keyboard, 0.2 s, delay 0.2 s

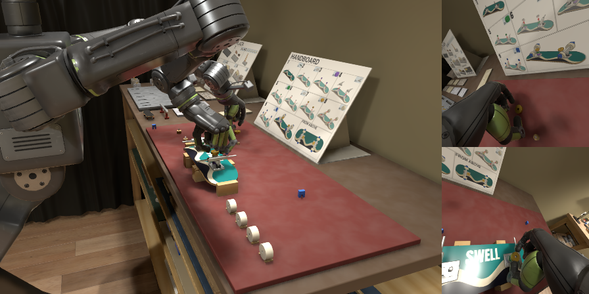R -19 346 841, 0 100 0, 96 0 -28, 11, tips 16 29 106, 18 65 108, 7 45 64, -10 42 57, -22 41 52. L 49 391 1189, 0 100 -1, -49 0 -87, 16, tips 17 -25 106, 17 -69 108, 6 -43 74, -10 -40 66, -21 -39 60. Base. Camera 425, 0 36 93, 100 1 0

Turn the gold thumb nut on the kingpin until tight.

R> d1 f1 q24 index 0 1 0 middle 0 -2 3 ring 0 -1 1 little -1 1 1 L> x1
